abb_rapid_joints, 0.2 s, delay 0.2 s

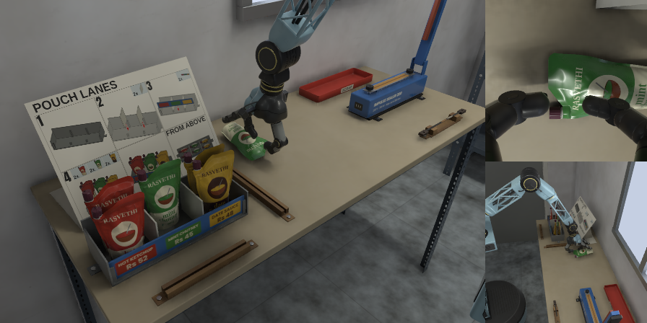R joints 17 50 6 100 -13 19 9, 776 -162 42, 19 -4 -98, 96 -18 20, 35, tips 0 -30 158, 30 123 159, 0 28 160, -30 123 159. Torso joints 580. Base. Camera 197 632 642, 52 -64 -56, -78 -63 0
MoveAbsJ [17.0,49.9,5.7,99.8,-12.7,19.4,8.6], vmax, fine, tool0;
g_MoveTo 35.0;
Set_thumb [0.0,-30.3,157.7];
Set_index [30.3,122.8,158.7];
Set_middle [0.0,28.0,159.9];
Set_ring [-30.3,122.6,158.9];
Set_torso [579.5];
Set_base [0.0,0.0,0.0];

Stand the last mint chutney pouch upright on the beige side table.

MoveAbsJ [16.1,52.9,4.6,99.2,-13.0,16.9,8.9], vmax, fine, tool0;
g_MoveTo 34.1;
Set_thumb [0.0,-29.4,157.7];
Set_index [30.3,124.4,157.2];
Set_middle [0.0,27.0,160.0];
Set_ring [-30.3,124.6,156.9];
